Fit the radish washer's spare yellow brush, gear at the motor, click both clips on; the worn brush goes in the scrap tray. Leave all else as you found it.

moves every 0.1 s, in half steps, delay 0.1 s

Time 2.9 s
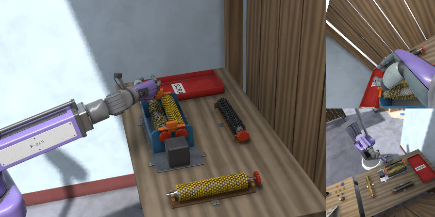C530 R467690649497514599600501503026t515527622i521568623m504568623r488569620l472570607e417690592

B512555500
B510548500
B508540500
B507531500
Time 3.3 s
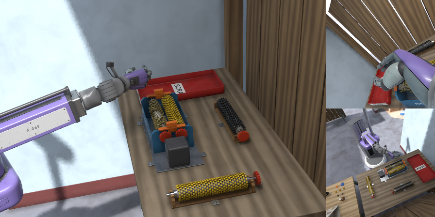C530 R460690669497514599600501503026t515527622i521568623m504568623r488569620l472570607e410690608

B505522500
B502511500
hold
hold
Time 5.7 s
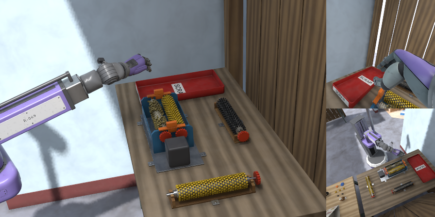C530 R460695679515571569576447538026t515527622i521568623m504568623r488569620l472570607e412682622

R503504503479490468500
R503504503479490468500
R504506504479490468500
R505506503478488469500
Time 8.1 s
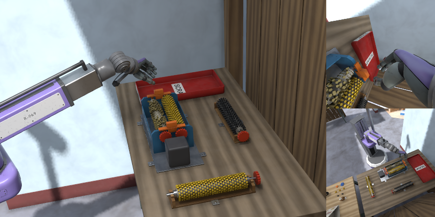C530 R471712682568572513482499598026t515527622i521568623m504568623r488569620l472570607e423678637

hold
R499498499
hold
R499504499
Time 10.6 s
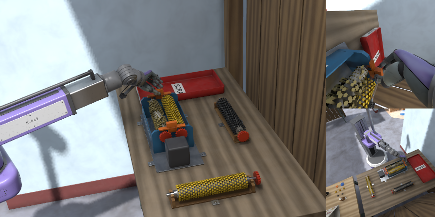C530 R476726683569572513482500598013t515535622i521563623m504561624r488556620l472561607e427691638

Rt505536478i499479493m501484493
R499496499t509546463i499471488m501479490
R499488499m501479489r500501500
R497480500t508545465i499471488m500477489r500499500l500499500
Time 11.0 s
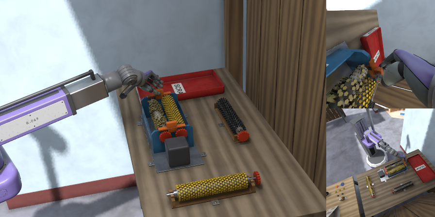C530 R476726683568572513482500598007t517539621i521561622m507561624r488556619l472558607e427690638

R497466500t507544465i499470487
R497456500
R499458501500500500500
R499462499
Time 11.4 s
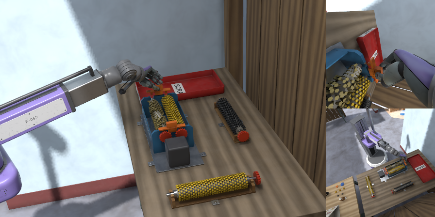C530 R476720683568572513482500598007t517540620i520562623m504561624r488555619l472557607e427686638

R499476499t507542467i499468486m501477488
R500488497
hold
hold
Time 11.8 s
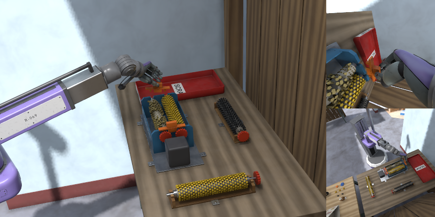C530 R476716683568572513482500598006t518540620i521562623m505560624r488555619l472557607e427682638

hold
R488494508501498499500t503538474i498473490m500482491
R476488518502498496500t501531481i499478492m500484492
R456494531502496496500t499524487i498482495m499486494
R440506537503494495500t498519491i497486496m497487494
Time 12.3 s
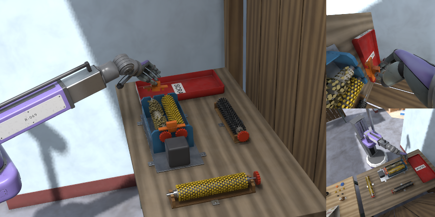C530 R472715687570570514480500598007t517539621i524561623m506562624r488555619l472557607e423682641

R427530538503492495500t498512495i497491497
R422552529503492495500t500511496i499493498m500488495
R425570515502494496500m501493497
R435582502500494494500t502511496i499494499m501495498
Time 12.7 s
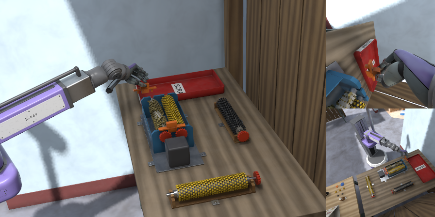C530 R457724693571567519476499597007t514537621i521560622m504557623r488555619l472557607e410691643

R455588492500496494500t502512495
R472586487502496496500t502514495
R488572487t502515494i500492498m500494498
R495552491
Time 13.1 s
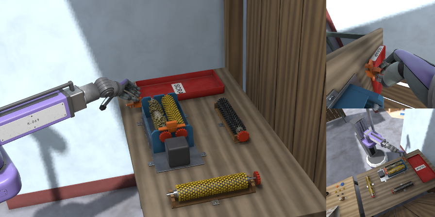C530 R451740692573565521473499596007t515537621i521561622m504558623r488555619l472557607e403703641

R499534496t502517493i499490497m500492497r500499500l500499500
R500524497t501511496i499493498m501494498r500498500l500498500
hold
hold
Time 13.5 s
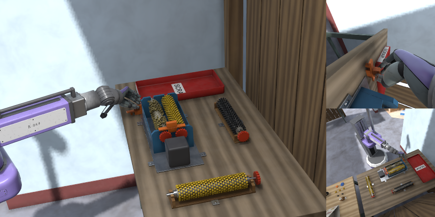C530 R451747691573565521473499596007t515537621i521561622m504557623r488554619l472556607e403710640

R499500499
Rt502513496i499491498
Rt502515494i499490497m500493497
Rt501508498i500495499m500497499
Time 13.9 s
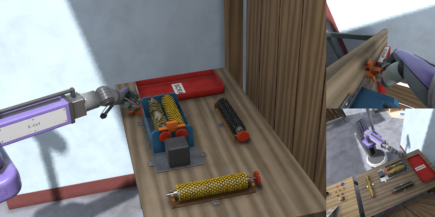C530 R450747691573565521473499596007t515537622i521561622m504557623r488553619l472555607e403710640

R501502499t500500499i501500500m501500500
Rt500499500i500501500m501501500r500501500l500501500
Rm500501500
Rt500499500i500501500m500502500r500502500l500502500
R500502500t500499500i500501500m500503501r500502500l500502500
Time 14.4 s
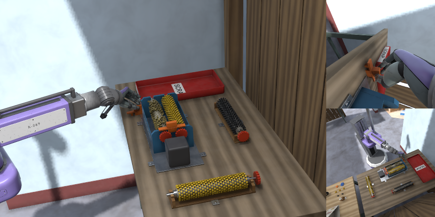C530 R450747691573565521473499596009t515536622i521562623m504557623r488554619l472556607e403710640

Rt500495500i500506500m500507501r500506500l500505500
Rt500492500i500511499m500513500r500509500l500508500
R499498499i500509499m501513499r500510500l499512500
R495482497i500505500m501510499r500509500l500508500
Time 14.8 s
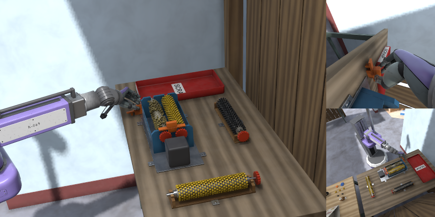C530 R450747691573565521473499596019t515531622i521568623m504564623r488560619l472561608e403711640

R486462493m501504500l500506500
R480440483499500501500i500499500m500498500
R479426468497500505500i500498500m499496500
R492424443495500510500i500497500m499496500
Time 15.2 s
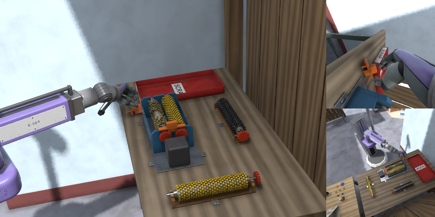C530 R447739689573566521473500596030t515527622i521573623m505571622r488568619l472570608e400702638

R509434420494500511500i500497500
R529446403494502511500i500497500
R542456396497502508500
R552462396497504505500
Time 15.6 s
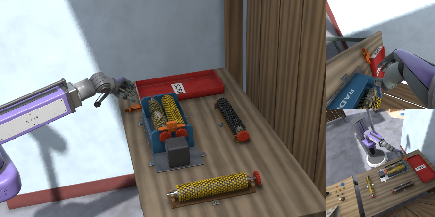C530 R449728676568571518473501596027t515527622i521570623m504569622r488569619l472570608e403692629

R558466396497504503500
R560470399497506500500
R560472399499506499500
R560476399500506497500
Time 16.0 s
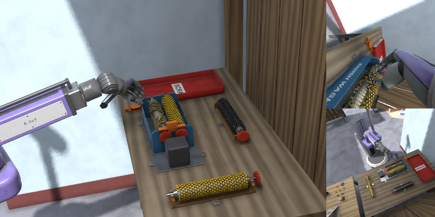C530 R461720653567573515476502597026t515527622i521568623m504568622r488569619l472570608e414685610

R562478398501506499500
R560480399501506499500
R562482398
R557488402499504499500
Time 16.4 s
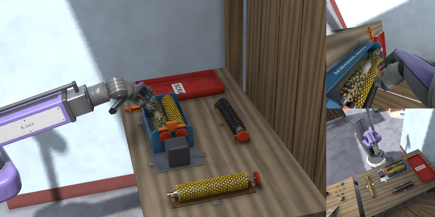C530 R472717635568572514479501598026t515527622i521568623m504568622r488569619l472570608e422683598

R552494408500506500500
R540502430
R528508456
R514508480
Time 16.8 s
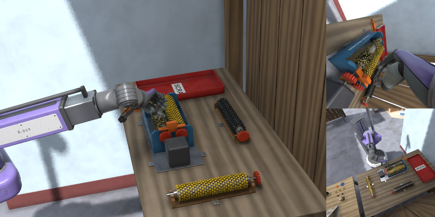C530 R483716617568572513482500598026t515527622i521568623m504568622r488569619l472570608e432682583

hold
hold
hold
hold
hold
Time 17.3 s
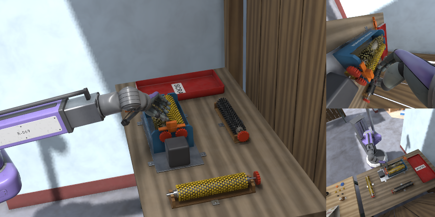C530 R484717615568572512482501598026t515527622i521568623m504568622r488569619l472570608e433682582

R499498501
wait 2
R500500500
R503510500
R508522501503500500500
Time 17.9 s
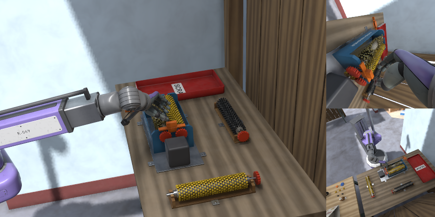C530 R484717615568572512482501598026t515527622i521568623m504568622r488569619l472570608e433682582

R514532501
R518538500
R517536501
R513528502
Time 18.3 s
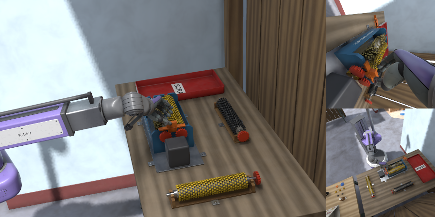C530 R487724615568572513482500598026t515527622i521568623m504568622r488569619l472570608e436689582

R507514502
hold
R499500499
hold
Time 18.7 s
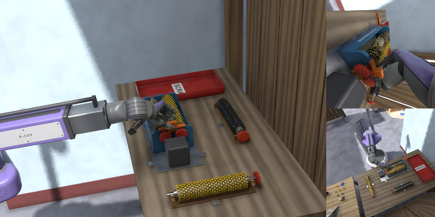C530 R488727616568572513482500598026t515527622i521568623m504568622r488569619l472570608e437691582

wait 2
Rt500501500i500501500m500499500r500499500l500498500
Rt500504500i500497500m500496500r500496500l500495500
hold
Rt500504500m500496500r500496500l501495500
Rt500504500i500497500m500496500r500496500l501494500
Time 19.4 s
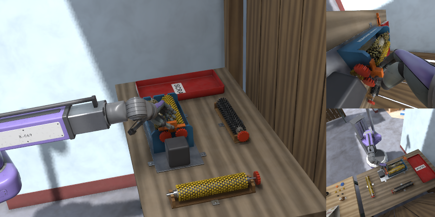C530 R488727616568572513482500598019t515531622i521566623m504565622r488565619l472565608e437691582

Ri500497500m500496500r500496500l500494500
Rt500504500i500497500m500496500r500496500l500493500
Rt500504500i500497499m500496500r500496500l500493499
Ri500497499m500501500r500496500l500494499
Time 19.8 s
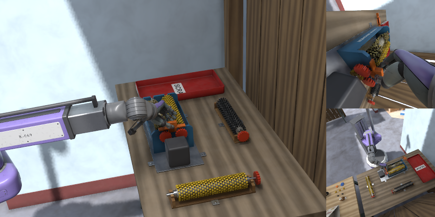C530 R488727616568572513482500598013t515534622i521563623m504561623r488560619l472558608e437691582

Rt500499500r500496500
Rt501509497i500499500m501496499r500499500l500504501
Rt504530485i499487496m501489496
Rt508544470i499476491m501484493
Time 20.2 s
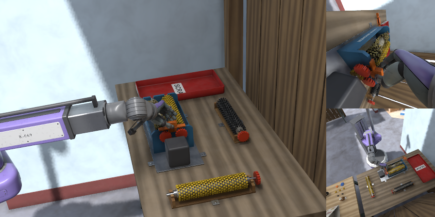C530 R488727616568572513482500598011t515536622i521562622m504561623r488557619l472556607e437691582

Rt509547463i499472488m501482491
R499496501t509546464i500472488m501481491
R500488503i503471487m500480490r500499500
R499480501i500471487
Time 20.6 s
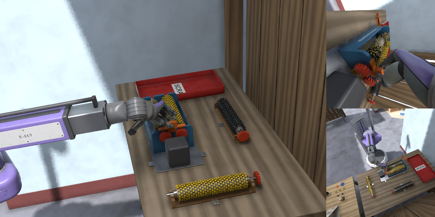C530 R489726615568572513482500598007t517539621i521561622m509561623r488557619l472559608e437690582

R496468501
R496456501
R497458500m494478489
R500462500
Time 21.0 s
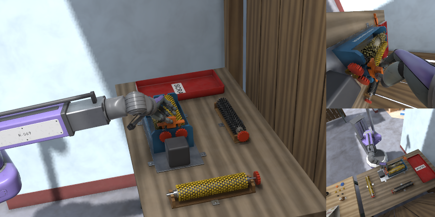C530 R488719616568572513482500598007t517539621i522561622m509561623r488556619l472559608e437685582

R499476499
hold
Rt508544466m498478489
R500498500
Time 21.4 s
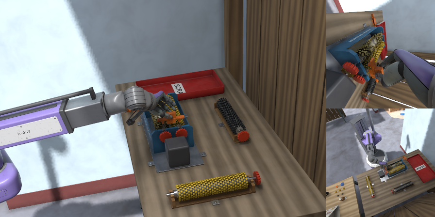C530 R488717616568572513482500598007t516539621i521561622m507562624r488556619l472559608e437682582

hold
Rm501480490
R497498497t507542469i499473489m501482491
R494498484t505536477i499477492m502485493
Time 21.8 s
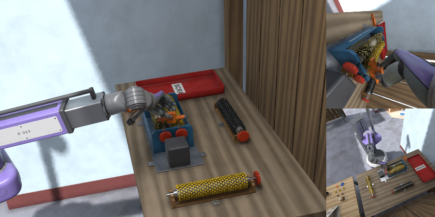C530 R489716616568572513482500598007t517539621i521562622m501560623r488556619l472559608e437682582

R491500465t502530483i500481494m504489495
R486502435500498500500t499523488i502483495m503491496
R480506411t497519491i503484496
R475510396500496500500t496517492i500487497
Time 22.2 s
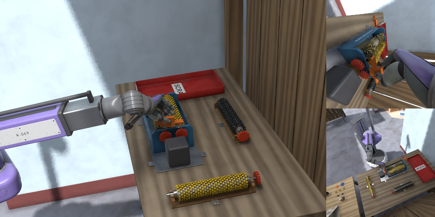C530 R486717604568572514481500598008t518539621i521563623m503561623r488556619l472559608e435683573

R474516392t497516493m501490496
R474526392500496500500t497516493m501491496
R471538398500496500500i500491497
R466556413500494500500t499517493i500493498
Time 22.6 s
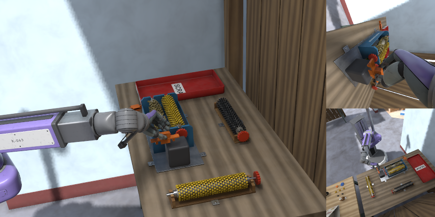C530 R481721586568571516478499598009t515537622i521560622m503561623r488556619l472559608e432686559

R463574431500494500500t499516493
R464588457500494503500m501491496
R467592478500496503500t499515494
R478578493500496503500
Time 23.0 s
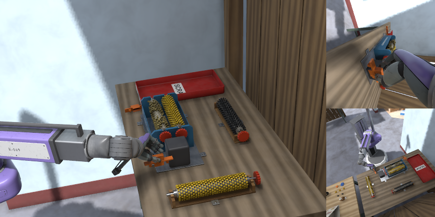C530 R474739573567572519474498597009t515537622i522561622m503561623r488556619l472559608e426702546

R487558498t498515494
R497538500
R499526501
R500514500
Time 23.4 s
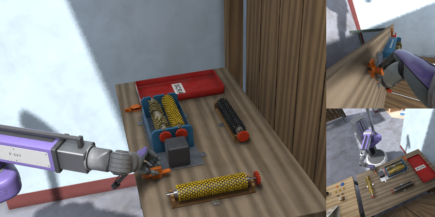C530 R472748573567572520473498596009t515537622i522561622m503561623r488556619l472559608e425708545

hold
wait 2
Rt499511496i500495499m501493497
R499500501t499504499i500498500m500498499
Rt500499500i500501500m500501500
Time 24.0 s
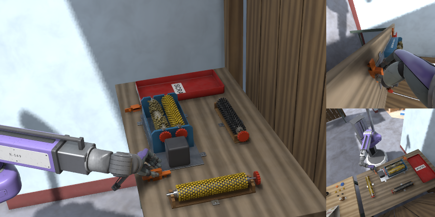C530 R472749573566572520473498596009t515537622i522561622m503561623r488556619l472559608e425710545

Rr500501500l500501500
R500500500t500499500i500501500m500501500r500502500l500502500
Ri500501500r500502500l500502500
Rt500497500i500503500m500503500r500504500l500504500
Rt500491499i500509499m500506499r500509500l500508500
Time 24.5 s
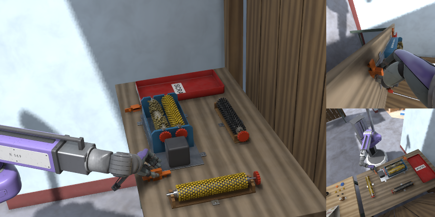C530 R472749573566572520473498596013t515535622i522563623m503563624r488558619l472560608e425710545

R496490498t500497500i500503500m500501500r500504500l500505500
R490476498t500496500i500505500m501502500r500506500l501505500
R489458502500504500500t500495500i500506500m501504499r500507500l500507500
R494446511501508501500t500491500i499510500m501508499r500511500l500510499
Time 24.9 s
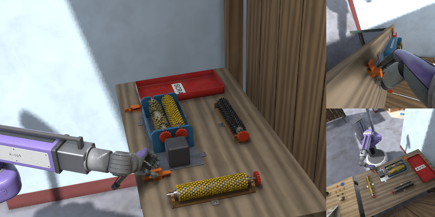C530 R471747573566572520473498596023t515529622i522568623m503566624r487564619l473567608e425708545

R503434527501516501500t500489500i499512500m500510499r500512500l500510499
R515426548503528503500t500488500i500512500m500511500r500511500l500510498
R523428562502536506500t500491500m500509500r500509500l500509498
R524434567502540506500i500504500
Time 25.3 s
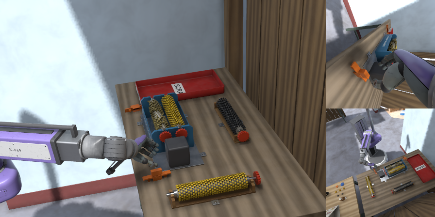C530 R473733579567574511487497599050t515516622i521583623m504579623r487579619l473580607e421695555

R521444567503540503500i499500500
R517450565501542501500i500498500
R514456565501542501500
R510462566503542500500i500498500
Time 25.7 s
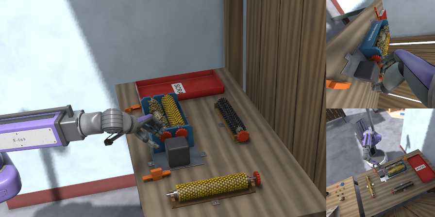C530 R477723591565576492516496599055t515513622i521584623m504583623r487583619l473585606e418687572

R507466566504540499500
R503470567504540496500
R500472569504540496500
R497478572506538495500
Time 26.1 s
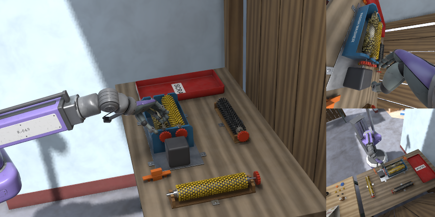C530 R478716604560576476543494590055t515513622i521583623m504583623r487583619l473585606e413683590

R494484575507538493500
R491490575509536492500
R491494572510534494500
R490500570510532494500
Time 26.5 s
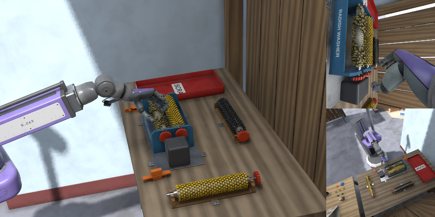C530 R477714617556575466562488577055t515513622i521583623m504583623r487583619l473585606e410682604

R489506569510532494500
R487510567512534492500
R487514564513534491500
R488514562515534490500
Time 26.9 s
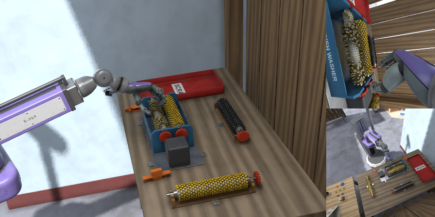C530 R475715631551576459577480560055t515513622i521583623m504583623r487583619l473585606e407685622

R488518559516534488500
R490518555516534485500
R490520549517534483500
R493522543517532483500
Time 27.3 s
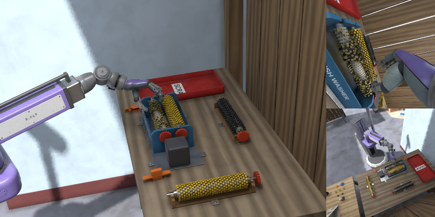C530 R472719644547576455587466535055t515513622i521583623m504583623r487583619l473585606e404692641

R495524534515526484500
R499522520511518488500
R499516508507510493500
hold
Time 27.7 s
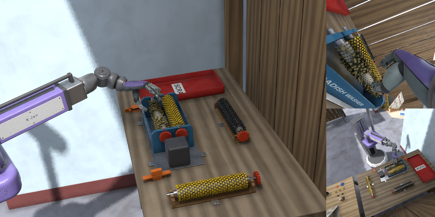C530 R471723650547575454588456518055t515513622i521583623m504583623r487583619l473585606e403697649

hold
R500500497
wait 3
R500498497
R500498494
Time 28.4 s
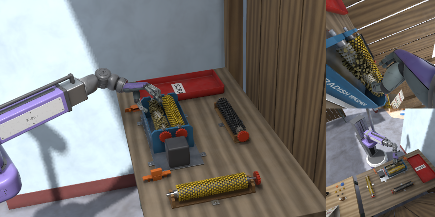C530 R471724650547576455588455516055t515513622i521583623m504583623r487583619l473585606e403698650

hold
hold
hold
R503512497
R507524493
